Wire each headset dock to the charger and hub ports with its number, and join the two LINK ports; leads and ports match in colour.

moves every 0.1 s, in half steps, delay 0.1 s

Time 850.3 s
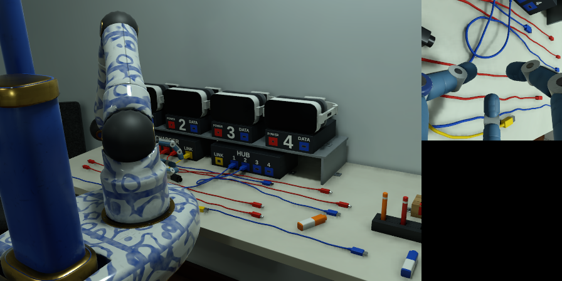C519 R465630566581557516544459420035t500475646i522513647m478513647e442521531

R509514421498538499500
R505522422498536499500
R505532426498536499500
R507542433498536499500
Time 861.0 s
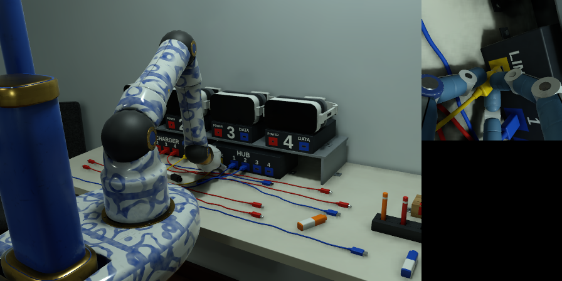C519 R496646610518549585590458505009t500485645i506503642m487509647e478536537

R508500502500502500500
R504500501500512500500t500505498m509495495
R501500503500522500500t500506498i499499500m510494495
R498500506498528499500t500508497i497498498m511493494
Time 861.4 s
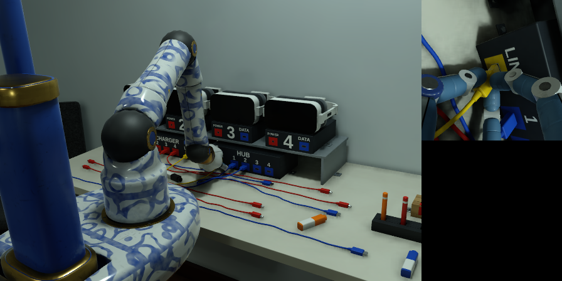C519 R497646610523549584591458500009t500485645i506503642m487509646e476536538

R495500509500530500500t500509496i495497497m512491493
R494500511500530500500t500510495i494497496m513490492
R496502511500528500500t500511494i493496495m515488490
R496502513501530498500t500512494i491495494m517487489
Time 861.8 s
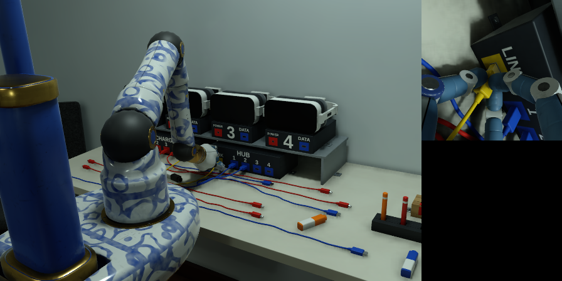C519 R496646611540550577589458481006t500487645i504503642m489510646e467536540

R496502513501528498500e448514510
R497502510500518500500i492495495
R500502506
hold
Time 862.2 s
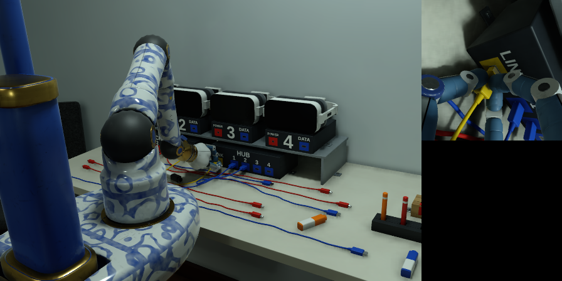C519 R495646612552549570585458467006t500487645i504503641m489510646e460538541

hold
R503504505t500515492i488492491m521484484
R501506503t500516492i487491490m523484483
R503506505
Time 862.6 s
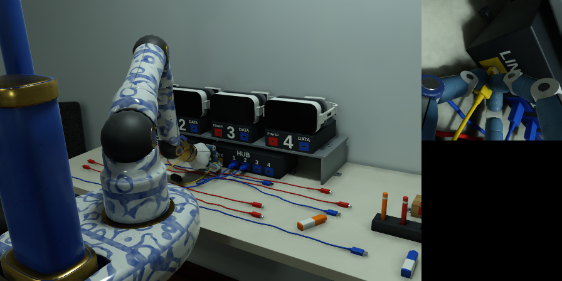C519 R495646612552549570584458467006t500488644i504503641m489510646e460538541

R504506506i486491490
R508506509
R511506512
hold
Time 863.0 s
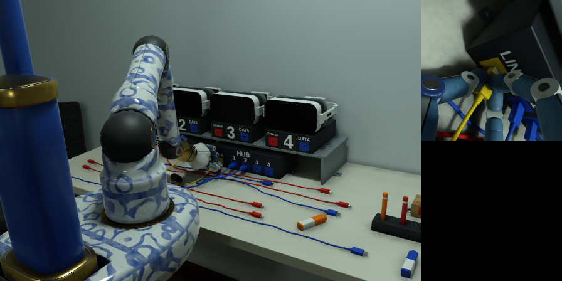C519 R495646612552549570584458467005t500488645i503503641m489510646e460538541

R509506511
R509506511
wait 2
R511506510507500511500
R511506510511500518500
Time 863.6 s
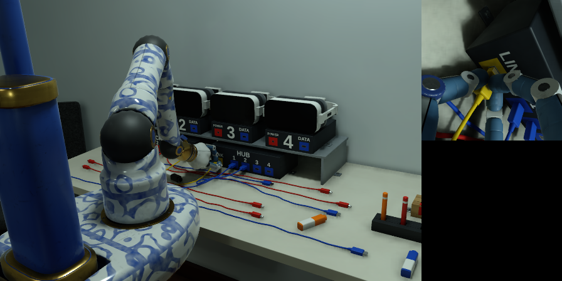C519 R495646612551549570585459467005t500488645i503503641m489510646e462538541

R511508510503500505500
R508508513490500486500
R506508515483500475500
R506508513484500478500
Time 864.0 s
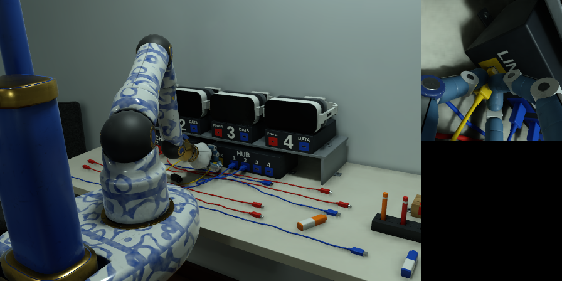C519 R496646613552549570584457467005t500487645i503503641m489510646e458538541

R509508511496500494500
R510508509508500513500
R507508504508500513500
R504506501t500512493i490493493m517487488
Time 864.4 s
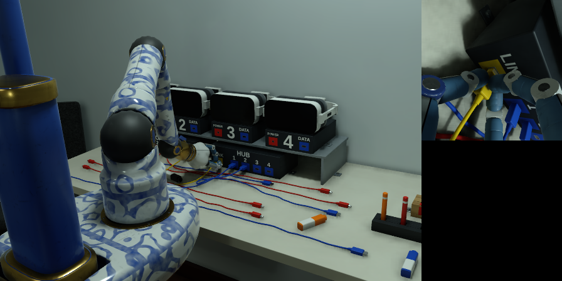C519 R496646613552549570584457467005t500488645i503503641m489510646e460538541

R504506501t500504498i496498498m506495497
Rt500499500i500500499m499500500
Rt500499500i501501500m499500500
Rt500498500i502501500m498500500
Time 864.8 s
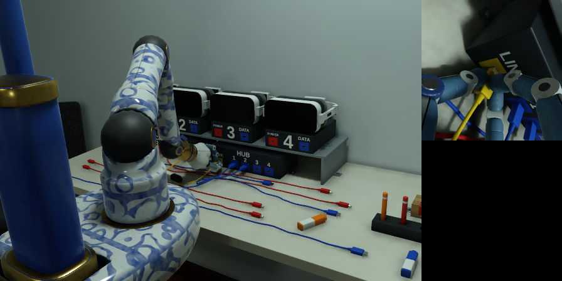C519 R496646613552549570584458467008t500486645i504504641m488512646e460538541

Rt500498500i502501500m498500500
R502504501t500497500i502502500m497501500
Rt500497500i502502500m497501500
hold
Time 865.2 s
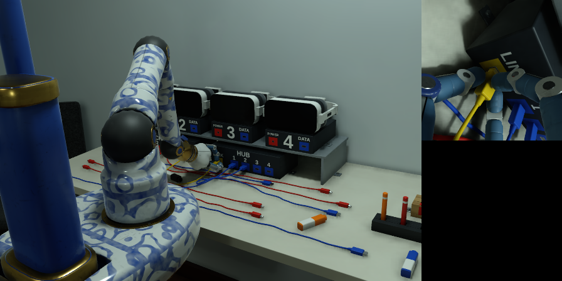C519 R496646613552549570584458467014t500483645i507505641m486512646e460538541

Rt500500499m499500500
Rt500501500
R499500496
R498500493t500498501i504502502m498500500
R494498487497500501500t500496501i507503503m497500500
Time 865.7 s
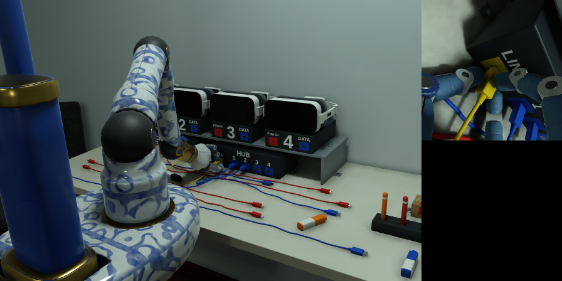C519 R496647612552549570584458467016t500483645i508506641m484512646e460538541

R489496482494498504500t500496501i509504504m497499500
R485494480492498504500t500497501i508503503
R485494480492498504500t500498501i505502503
R485496480491496503500i503501502
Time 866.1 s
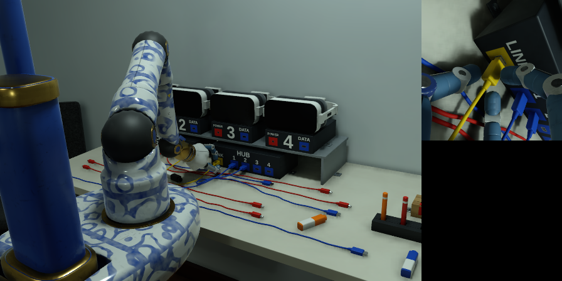C519 R493646608550554568586458470026t500479646i517510645m482511646e459534539

R489496484492496504500i502501501m499500500
R493498489
R499500497497500501500
R500500500
